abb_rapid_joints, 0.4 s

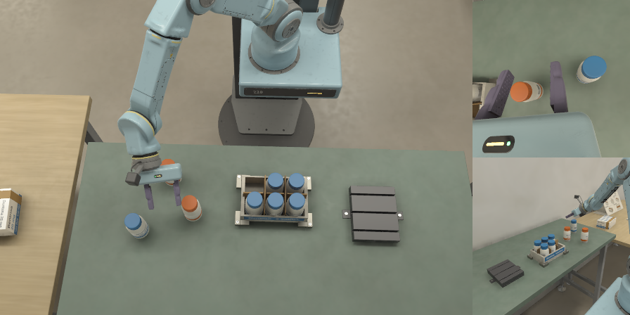R joints 49 37 16 100 76 35 49, 629 -296 167, 82 15 -55, 17 -98 0, 54. Torso joints 510. Camera 941 -65 1194, -39 -3 -92, -4 100 -2
MoveAbsJ [49.2,36.8,15.8,99.5,75.6,35.3,49.3], vmax, fine, tool0;
g_MoveTo 53.7;
Set_torso [509.7];

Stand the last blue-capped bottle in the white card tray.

MoveAbsJ [48.5,43.3,11.8,89.1,77.9,30.9,56.0], vmax, fine, tool0;
